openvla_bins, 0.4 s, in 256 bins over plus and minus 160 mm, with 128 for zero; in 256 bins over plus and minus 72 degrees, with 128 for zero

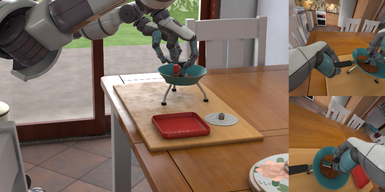R 135 -122 1735, 0 94 33, 93 12 -35, 19, tips 22 39 152, 34 79 154, 8 78 154. L 95 -149 1910, 14 94 -30, -97 7 -23, 18, tips 22 -39 153, 30 -78 154, 6 -77 154. Camera 1406, 1 -94 -34

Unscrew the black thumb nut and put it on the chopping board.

128 128 128 128 106 120 9 127 123 131 128 130 129 129 130 129 128 128 128 128 128 128 41 127 142 132 128 118 131 128 124 130
